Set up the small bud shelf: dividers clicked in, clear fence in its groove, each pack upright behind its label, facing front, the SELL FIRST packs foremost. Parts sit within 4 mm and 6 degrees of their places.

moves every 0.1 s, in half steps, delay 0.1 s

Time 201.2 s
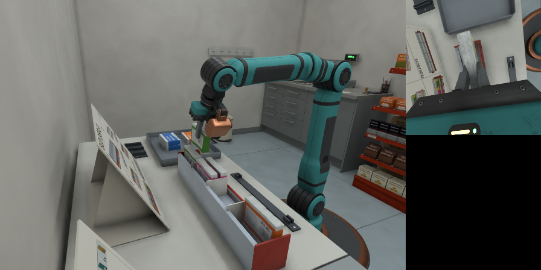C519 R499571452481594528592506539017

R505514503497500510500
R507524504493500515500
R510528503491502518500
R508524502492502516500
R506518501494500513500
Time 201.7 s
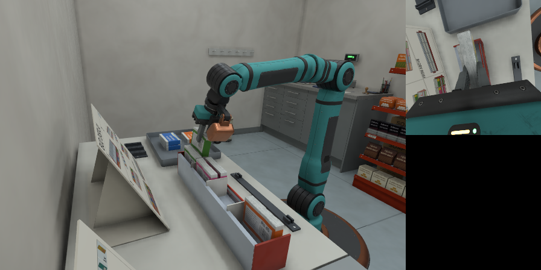C519 R500576453473593525591516538017

R507510497
R507506492498500503500
R506512494497500501500
R503524499494500499500
R500542504495498497500
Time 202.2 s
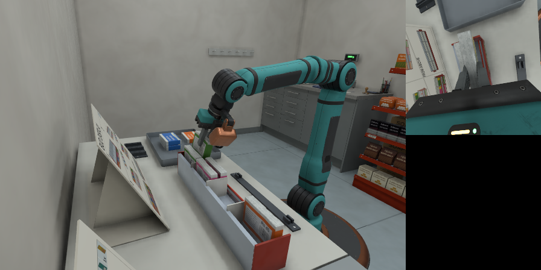C519 R501579452469592523590521538017

R499552506499500495500
R496550502504500489500
R495538497509500482500
R495522497508500479500
R497512498508500484500
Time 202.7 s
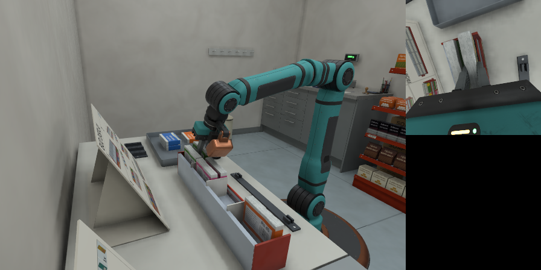C519 R500589452477594524592513538017

R500504500504500489500
R502500501503500495507
hold
hold
hold
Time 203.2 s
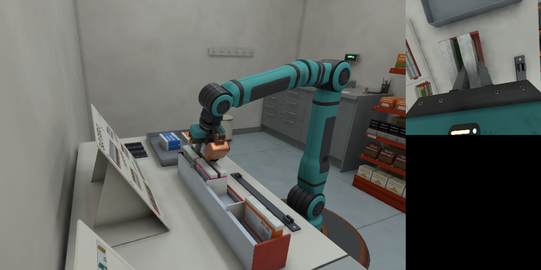C519 R500591452483595526592506538024

hold
hold
hold
hold
R502476501
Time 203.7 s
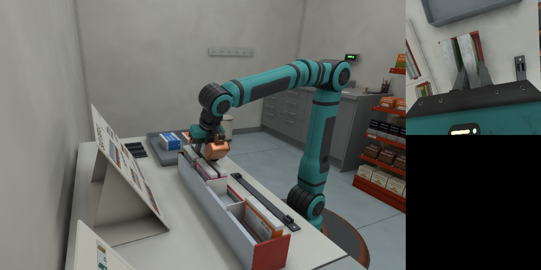C519 R499591452483595526592506538024

R502454501
R502428504
R498424511
R482446541
R465480577503498499500
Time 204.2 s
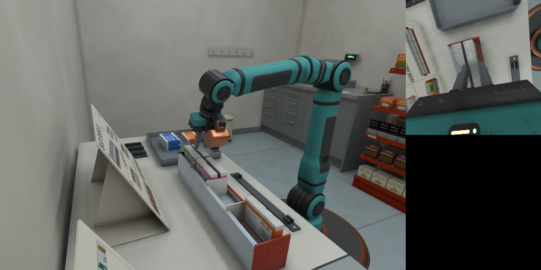C519 R499579453483595526592506538024

R451506608
R445514619503498499540
R443516622503498499540
R443518622505498499540
R442518624505498499540
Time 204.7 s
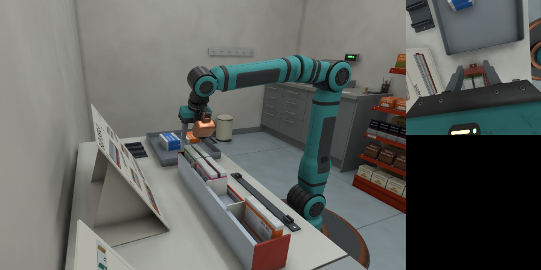C519 R488580477484595527592504540056

R445518623504498500524
R445518623504498500500
R445518623504498500500
R442518624505498499500
R443516622504496500500
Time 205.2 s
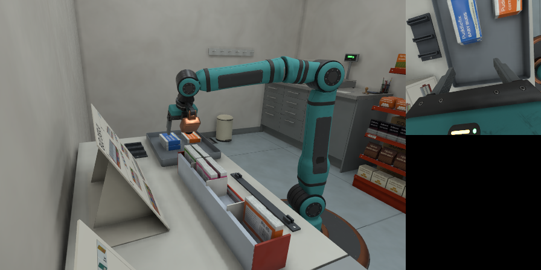C519 R475585504485594529591502542088

R445516619504496500500
R450518610504498500500
R462528582
R479532550504500500500
R492526521
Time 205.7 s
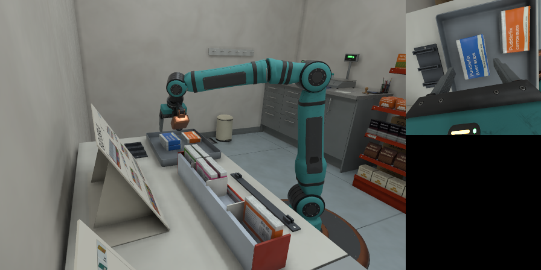C519 R464590528485594531590500543088

hold
R502500501
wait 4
R503496499
R504496498
hold
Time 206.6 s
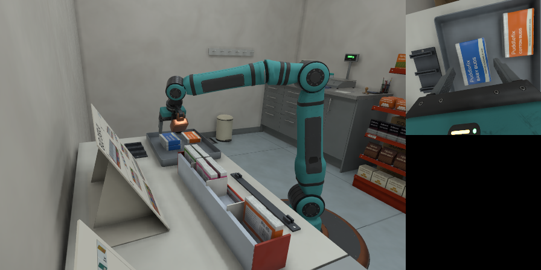C519 R463593529485593532590500543088

hold
hold
R502518501
R501540503500502500500
R501554503
R502552501
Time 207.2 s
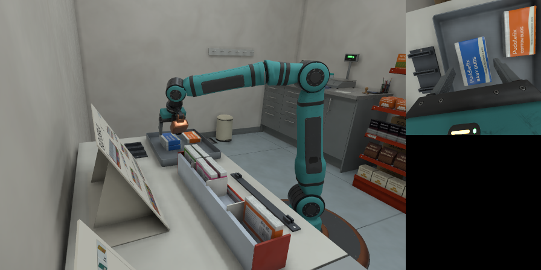C519 R463596529485593532590500543088

R503534499
R503520499
hold
hold
hold
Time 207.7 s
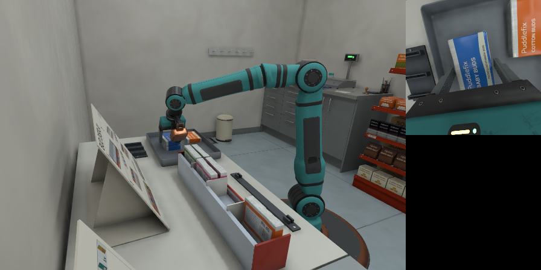C519 R463604529485593533591500542088

R503496499500500500476
hold
hold
R504498500499500502497
hold
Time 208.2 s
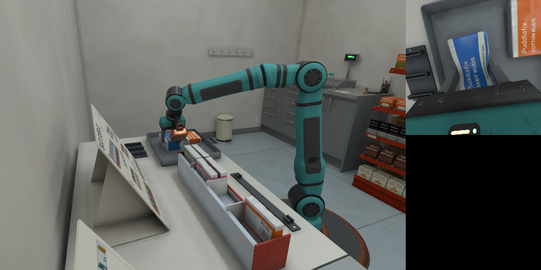C519 R463604529485593533591500542065

hold
R502496501
hold
R503488499
R503476499
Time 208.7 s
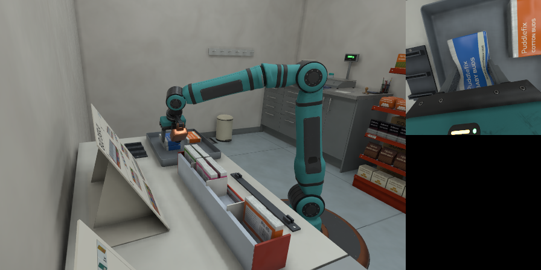C519 R463604529484593532591500542062

R503464499
R502460501500500500503
R503466499
R503480499
R503490499500500500497
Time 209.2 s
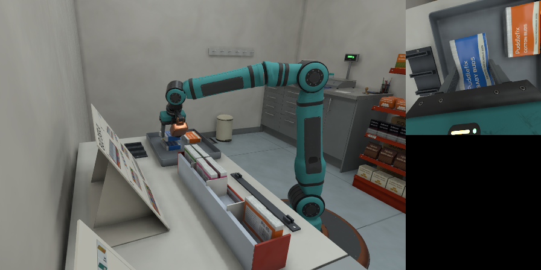C519 R463597529485594532591500542065

hold
hold
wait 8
R509490493498508499500
R517482487497516498500
R529476475492526498500
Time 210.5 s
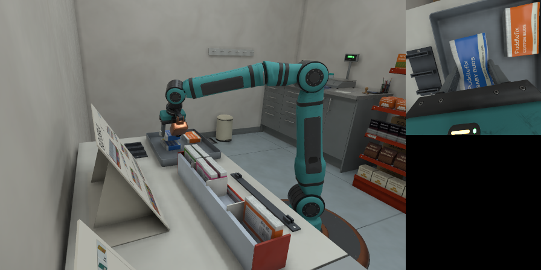C519 R463597529485594532591500542063

R537474469489534498500
R542474465488540497500
R544474461486542496500
R544474461486542496500
R545476460483542497500
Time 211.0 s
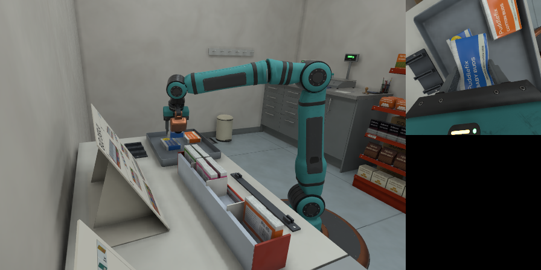C519 R470592522495596527599501517063

R543478460484542500500
R543480460483542501500
R541482459482542503500
R541484459480542502500
R540486461481542505500
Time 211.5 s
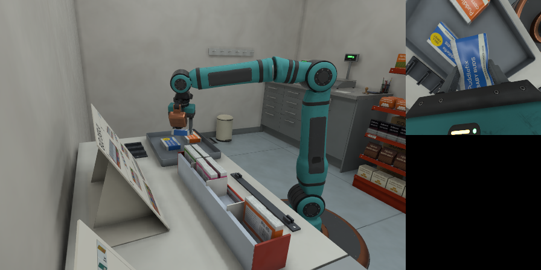C519 R479587513502599515599501484063

R540486461481542505500
R538486460481540508500
R538488460480540509500
R535488461481540512500
R536490463481540512500
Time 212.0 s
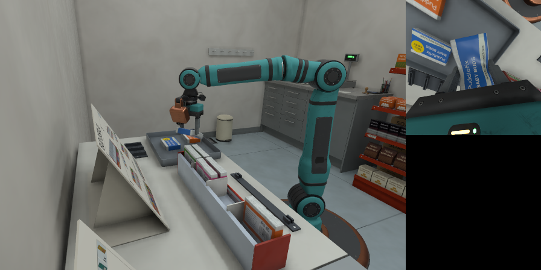C519 R487585504500600500588500453063

R534492462481538512500
R533492464482538515500
R532492463482538517500
R532494463482538517500
R531494465483538520500
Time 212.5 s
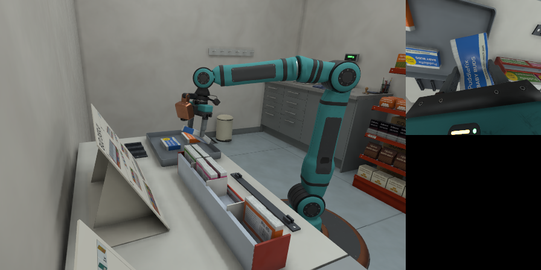C519 R495584496487598488570501428063

R530496466485538521500
R531496467486538524500
R528496468486536524500
R527496470487536525500
R526498472489536526500
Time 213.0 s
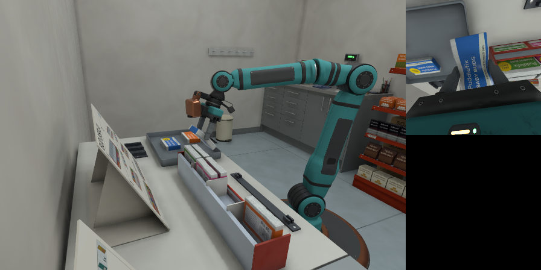C519 R501584488467593484546500411063

R528500473491536527500
R528500473491534527500
R528500473492534528500
R527500474495534527500
R526502476497536528500
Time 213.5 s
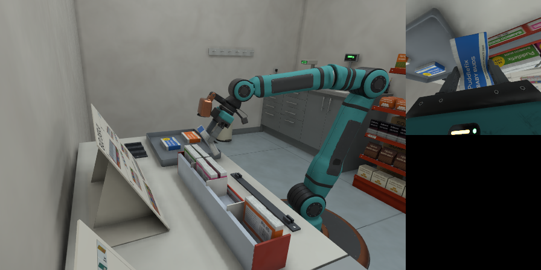C519 R506584481445583490519500402063

R525502478497534528500
R527504479500532528500
R526504480501530526500
R526504480502530527500
R523506481502532527500
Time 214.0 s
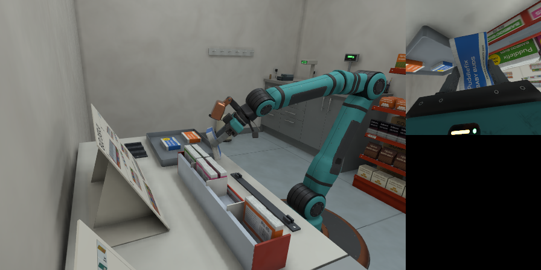C519 R512585476428569506493501400063

R526506480504532528500
R526506480506534529500
R527510482508534530500
R527514482510532530500
R523526486509526524500
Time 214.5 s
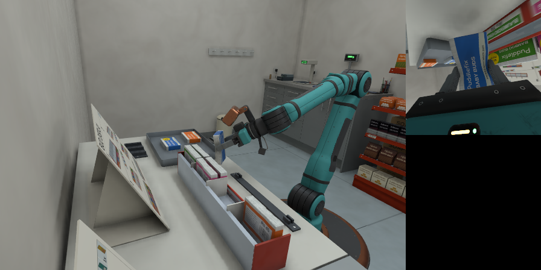C519 R518587471419552527468500405063

R518536490508520519500
R510544495504512509500
R505544499
R503530502
hold
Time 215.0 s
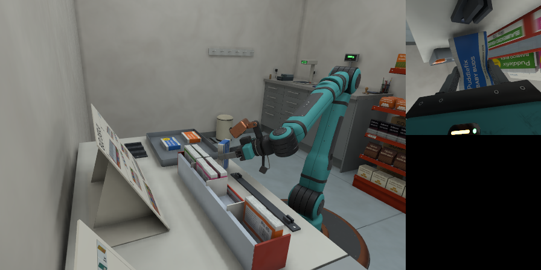C519 R521595469418539541455500410063

hold
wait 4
R501498503
hold
hold
hold
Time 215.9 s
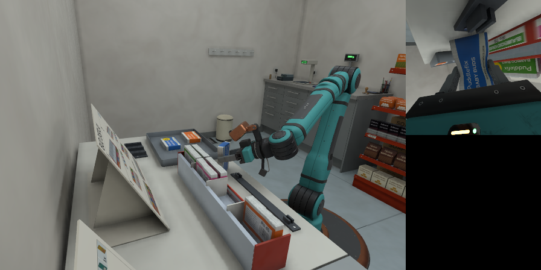C519 R521597469418540541455500411063

R498498503
R495498504
R495498504
R499498502500502500507
hold
R502498501500500500507
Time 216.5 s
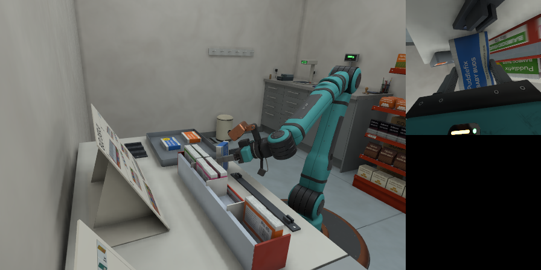C519 R520597469418540542455500411070

hold
R501498503500500500533
hold
hold
R502496501
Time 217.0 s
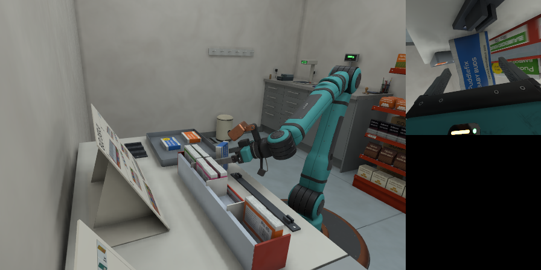C519 R520597470418540542455500411110

hold
hold
R502498501500498500500
R502498501499492497500
R503498499497486493500
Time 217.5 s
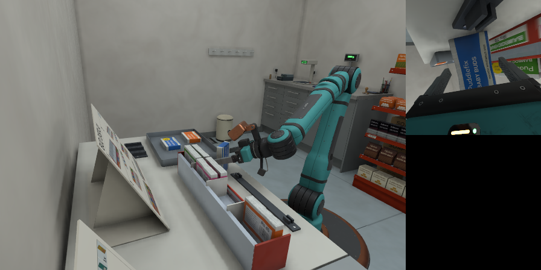C519 R520597469418540541455500411110

R503498499494476487500
R503500499492468481500
R503500499492462479500
R505500499495458478500
R505500499495458478500
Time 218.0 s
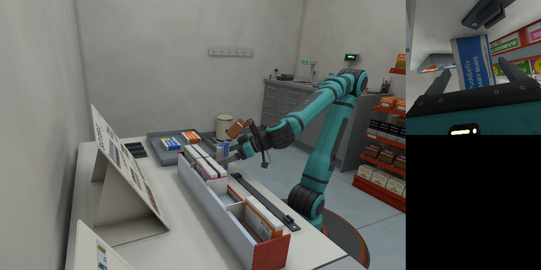C519 R520597469417551522475501403110

R504498500496458479500
R503498499497458482500
R503496499499460486500
R504496500499464490500
R503498502500466493500
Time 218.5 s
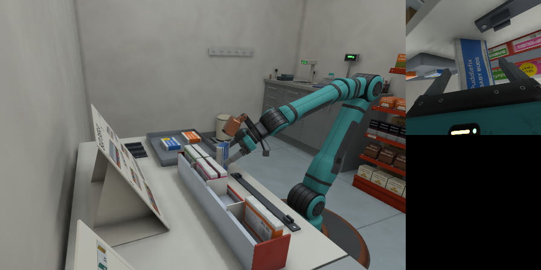C519 R521597469423563495507500400110

R503498502500468496500
R502498501502468497500
R502498501501468498500
R502500501500468500500
R502500501499468502500
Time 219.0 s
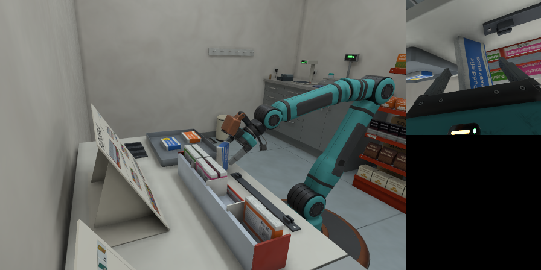C519 R521597469429566476532500405110

R502498501498468503500
R501498503497468505500
R501498503495468509500
R501498503493466512500
R499498502489462514460
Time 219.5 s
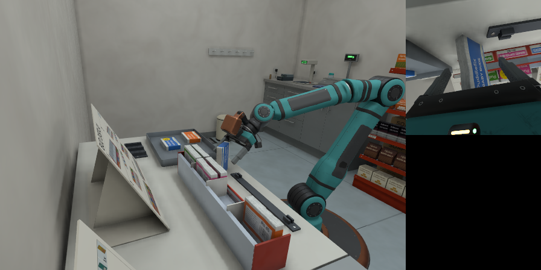C519 R522597469434563458554500416110

R499498502485460517460
R499498502482460517462
R499496502480462518500
R498496503480462518500
R498496503478462517500
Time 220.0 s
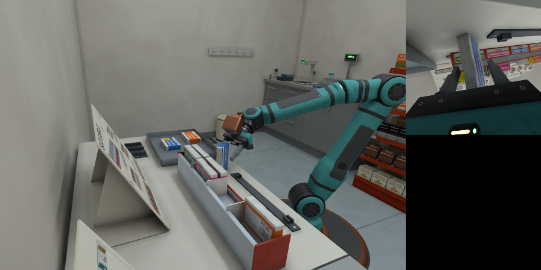C519 R522597469443548433576500435064

R498498503477464514500
R501498503479472511500
R501498503486480508500
R502498501492488505500
hold
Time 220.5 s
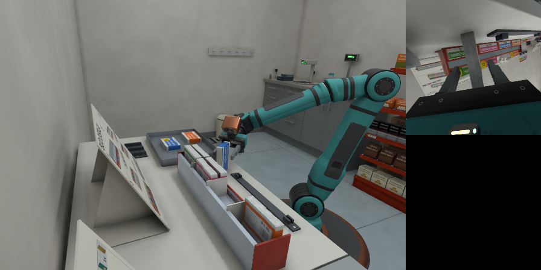C519 R521597470456532416589500454064

hold
hold
R507500497500500500480
R510500495500500500460
R511498497500500500463
hold
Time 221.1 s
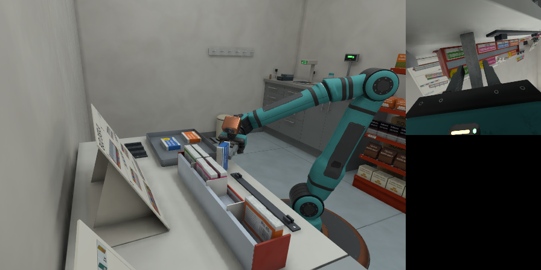C519 R522597469457531415589500455032

R502498501
hold
R501492498507500497500
R500484496514500492500
R500478493524500487500
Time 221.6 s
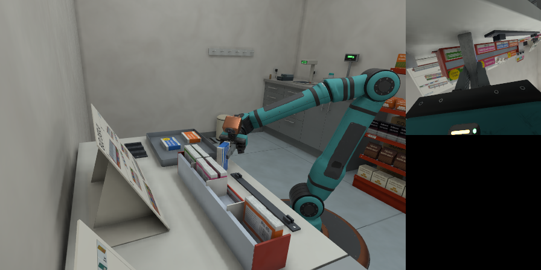C519 R522596469458533416589500455017

R498476492533500485500
R495478492539500482500
R495480490542500481500
R495484490542500481500
R496486488542500481500
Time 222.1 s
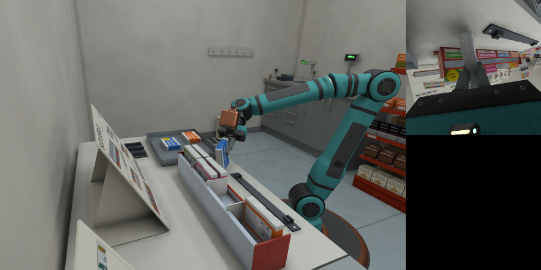C519 R521592467464560429589500455017

R495482481540496480500
R495472469539492482500
R499454448538484483500
R501438428534478486500
R501428412533472487500
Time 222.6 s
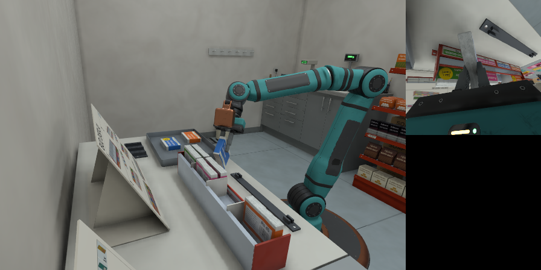C519 R520586459478584450592500461017

R501428405530468490500
R502434403530466492500
R502442403530466492500
R499450404529466494500
R499456404531466495500
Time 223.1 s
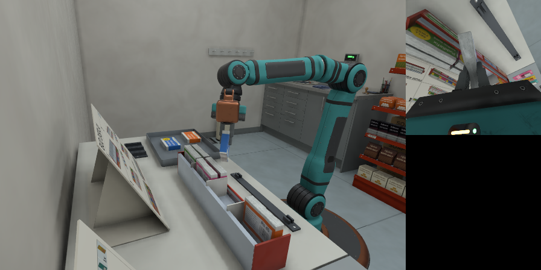C519 R520572438494595470599501484017

R499464404530466497500
R499468404531466500500
R497476405531466500500
R496482406531466502500
R494492405532466505500
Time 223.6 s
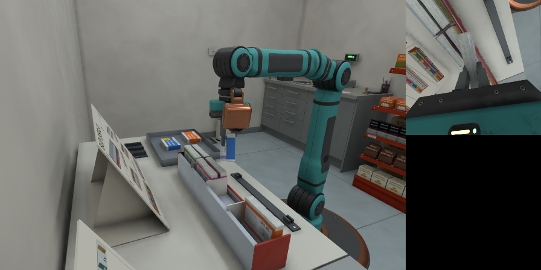C519 R519565417500600493599500511017

R494498405531468507500
R496506406530468509500
R494514413528470508500
R497524435519478507500
R496530460511486504500
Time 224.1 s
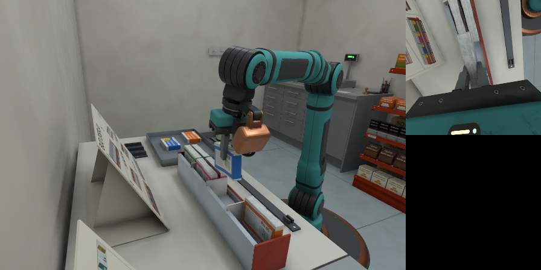C519 R517566396494598517594500535017

R499522486505494503500
R500510496
hold
hold
hold
R501510503499500497500
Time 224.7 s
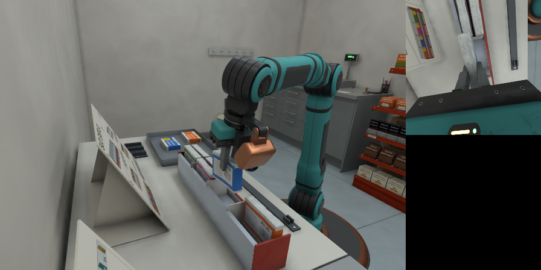C519 R516570392491598520592500539017

R501524503
R499532502502502497500
R501530503
R498520508501502498500
R497510512
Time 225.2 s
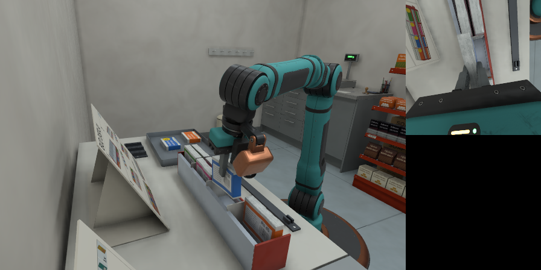C519 R516575392493598521592498538017

R498506508503500502500
R502510501510500503500
R503520495513500506500
R503528495513500506500
R505540496510500503500
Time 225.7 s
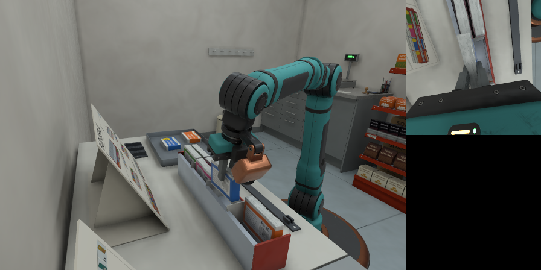C519 R516579393492596525593498538017

R504548498
R503548499502500501500
R502538501
R502520501
R501508503500500500511
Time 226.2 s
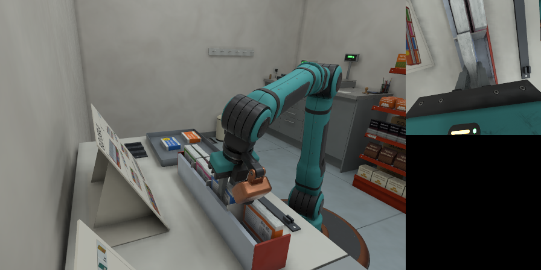C519 R516589392490595530593498538017

hold
hold
R502496501
hold
hold
